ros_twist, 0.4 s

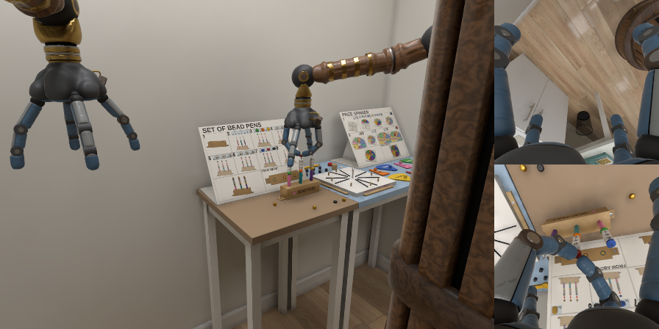R 598 -106 955, 0 0 -100, 77 64 0, 6, tips 0 -12 163, 126 0 172, 0 14 164, -127 0 172. L 419 572 1090, 0 0 -100, 26 -97 0, 195, tips 0 110 179, 110 0 179, 0 -110 179, -110 0 179. Base. Camera -261 470 1225, 89 -37 -28, -39 -92 -2

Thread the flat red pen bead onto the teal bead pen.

right_twist: {linear: {x: 0.001, y: -0.001, z: -0.023}, angular: {x: 0.00, y: 0.00, z: 0.00}}
right_gripper: {position: 0.000}
right_thumb: {thumb_x: 0.000, thumb_y: -0.003, thumb_z: 0.001}
right_index: {index_x: 0.000, index_y: 0.000, index_z: 0.000}
right_middle: {middle_x: 0.002, middle_y: 0.003, middle_z: 0.001}
right_ring: {ring_x: 0.000, ring_y: 0.000, ring_z: 0.000}
left_twist: {linear: {x: 0.000, y: 0.000, z: 0.000}, angular: {x: 0.00, y: 0.00, z: 0.00}}
left_gripper: {position: 0.195}
left_thumb: {thumb_x: 0.000, thumb_y: 0.000, thumb_z: 0.000}
left_index: {index_x: 0.000, index_y: 0.000, index_z: 0.000}
left_middle: {middle_x: 0.000, middle_y: 0.000, middle_z: 0.000}
left_ring: {ring_x: 0.000, ring_y: 0.000, ring_z: 0.000}
cmd_vel: {linear: {x: 0.000, y: 0.000}, angular: {z: 0.000}}
